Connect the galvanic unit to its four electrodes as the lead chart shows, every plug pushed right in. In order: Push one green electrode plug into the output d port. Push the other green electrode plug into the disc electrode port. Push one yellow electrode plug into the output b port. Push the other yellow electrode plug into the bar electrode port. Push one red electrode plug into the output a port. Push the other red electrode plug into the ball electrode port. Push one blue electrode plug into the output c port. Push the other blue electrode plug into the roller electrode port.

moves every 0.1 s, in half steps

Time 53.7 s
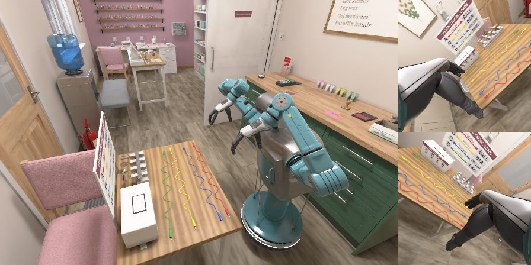C533 R530637493500600500402500479096t515488623i521606624m504606625e546614567 L546618406500600500598500521096t515512623i521394624m504394625e599613360

hold
R500498500 L500498500
R502490501e496498498 L502490501e493496501
R504480502e494492495 L504480502e490492502
R504474500e496486494 L504472500e492484503
R503468499499500502500e500478496 L503466499499500502500e494476504
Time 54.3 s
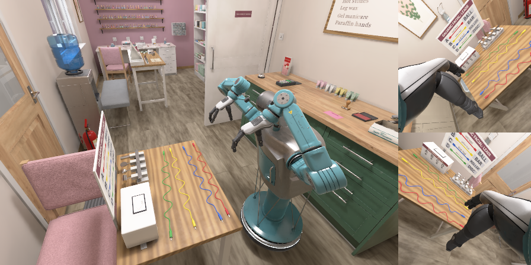C533 R531633493500600500402500479096t515488623i521606624m504606625e545612566 L547614407500600500598500521096t515512623i521394624m504394625e597611360

R500460500e503470495 L502460501e497468505
R502450501e505464494 L502452501e498462508
R502446501e506462492 L502446501e498460513
R500450500e508464493 L500448500e499460511
R500456500e507466495 L500456500e503462508
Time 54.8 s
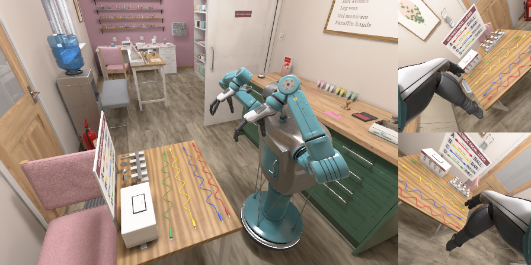C533 R531621493499600500402499479096t515488623i521606624m504606625e546603564 L547602407499600500598501521096t515512623i521394624m504394625e597601363

R500458500e508464497 L500460500e504464506
R500458500e508464497 L500458500e504462506
R500456500e510462498 L500456500e505460507
R500460500e510464498 L500458500e506462505
R500458500e508464497 L500458500e504464506
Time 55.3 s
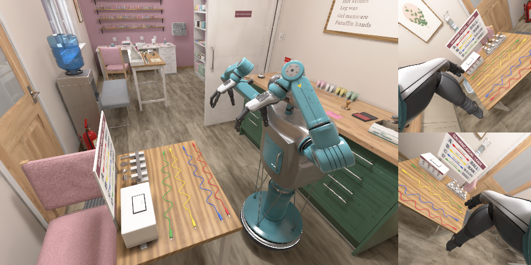C533 R531609493499600500402499479096t515488623i521606624m504606625e549594564 L547590407499600500598501521096t515512623i521394624m504394625e598591364

R500458500e508464497 L500460500e504462506
R500456500e508462497 L500458500e505460507
R500458500e508462497 L500458500e505462507
R500460500e508464497 L500458500e504462506
R498458499e508464497 L498458499e504462506
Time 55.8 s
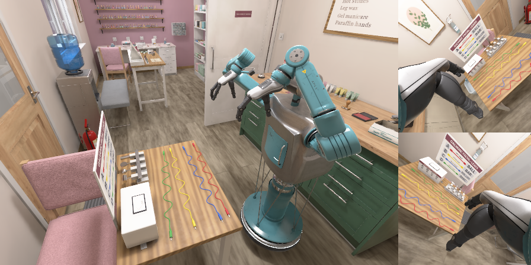C533 R531598493499600500402499479096t515488623i521606624m504606625e551584563 L547579407499600500598501520096t515512623i521394624m504394625e599581366

R498458499e508462497 L500458500e504462506
R500460500e508464497 L499460502e504462506
R500462500e505466498 L499462502e504462506
R499458502e506464496 L498458499e504462506
R499460502e506464496 L498460499e504462506
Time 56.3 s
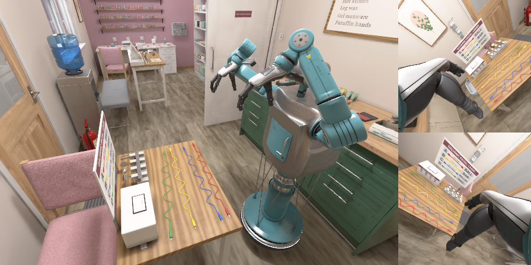C533 R531587493499600500402499479096t515488623i521606624m504606625e553574562 L547568407499600500598501520096t515512623i521394624m504394625e600570368

R500460500e506464496 L500458500e502464505
R498458499e506462496 L500458500e502462505
R498458499e506462496 L498458499e502460505
R500458500e504462496 L498458499e502460505
R500454500e505460494 L498454499e501458507
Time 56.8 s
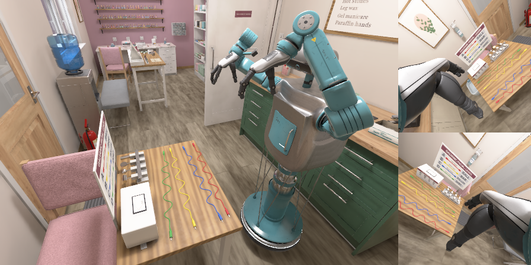C533 R531576493499600500402499479096t515488623i521606624m504606625e554565562 L547557407499600500598501520096t515512623i521394624m504394625e601560370

R498456499e504462496 L500456500e504458506
R498458499e503464495 L500460500e504460506
R498460499e503466495 L498460499e502462505
R497460501e501468494 L497460501501500498500e501460507
R499464502501500498500e500470496 L497464501e503462504
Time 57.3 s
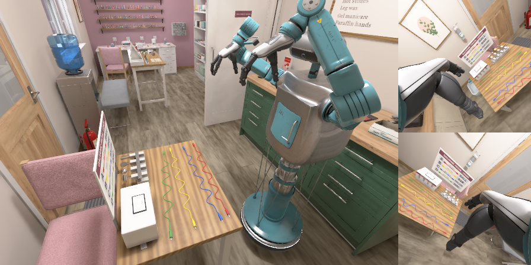C533 R530565493499600500402499479096t515488623i521606624m504606625e555555560 L546546407500600500598500520096t515512623i521394624m504394625e601550371

R500472500e499472497 L498472499e504468497
R498480499e497482496 L498480499e504478497
R498488499e496494494 L498488499
Re496502491
hold
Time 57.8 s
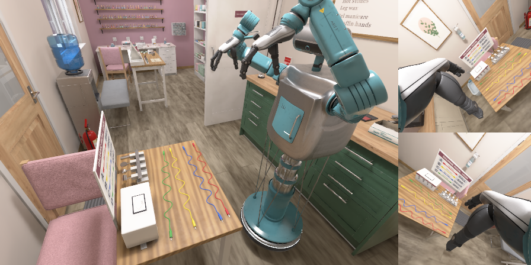C533 R530560493500600500402500479096t515488623i521606624m504606625e554552559 L546542406500600500598500521096t515512623i521394624m504394625e602545371

hold
hold
B501500500
R500500500 B507499501
B517498504
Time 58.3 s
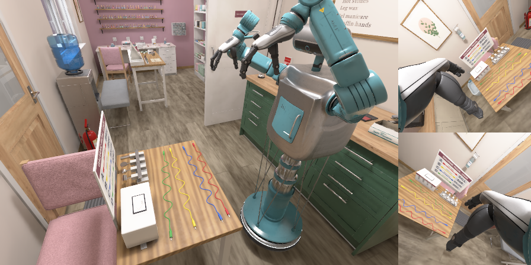C533 R530560493499600500402500479096t515488623i521606624m504606625e553552559 L546541406500600500598500521096t515512623i521394624m504394625e601544371

B528497506
B538495508
B547494509
B554494511
B559494512
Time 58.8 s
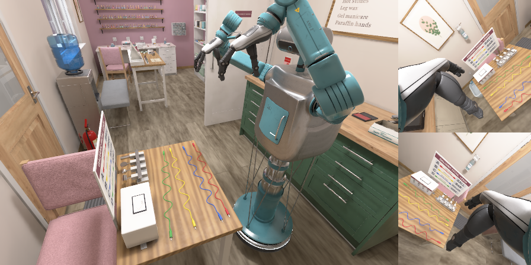C533 R507560487500600500403500476096t515488623i521606624m504606625e529552554 L526541401500600500597500524096t515512623i521394624m504394625e582544367

B563493513
B565493513
B565493513
B564493513
B561493513
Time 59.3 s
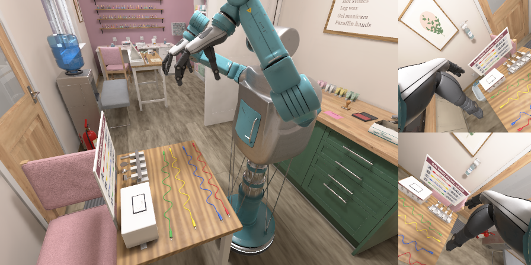C533 R471560476500600500404500471096t515488623i521606624m504606625e489552544 L494541391500600500596500529096t515512623i521394624m504394625e552544360

B555493512
B549494510
B541495508
B532496506
B522498505
